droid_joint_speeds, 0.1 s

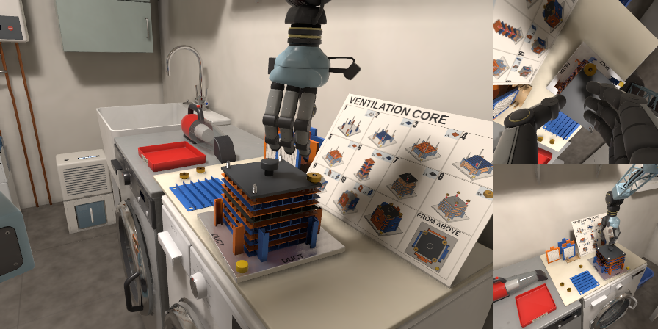R joints -9 25 -34 110 18 51 132, 625 -193 222, 0 1 -100, -97 -23 -1, 34, tips 0 -30 175, 30 27 178, 0 28 178, -30 27 178. Torso joints 529. Base. Camera 92 -519 402, 71 60 -36, 65 -76 3

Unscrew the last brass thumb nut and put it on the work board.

[0.04, 0.15, -0.30, -0.03, 0.24, 0.02, 0.83, 0.78, 0.000, 0.000, 0.000, 0.000, 0.000, 0.000, 0.000, 0.000, 0.000, 0.000, 0.000, 0.000, 0.000, 0.000, 0.000, 0.00]
